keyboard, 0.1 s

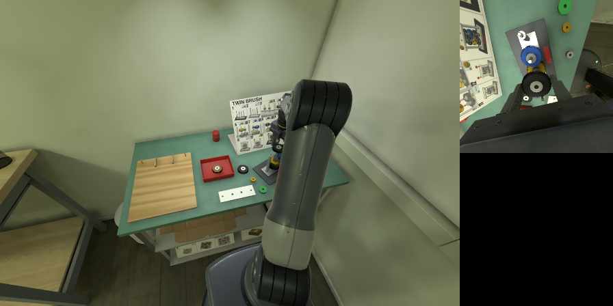R 227 556 575, 0 100 -1, 58 -1 -81, 57. Base. Head -16 46. Camera 1543, 0 72 69, 100 0 0

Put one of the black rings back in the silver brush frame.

> f2 x8
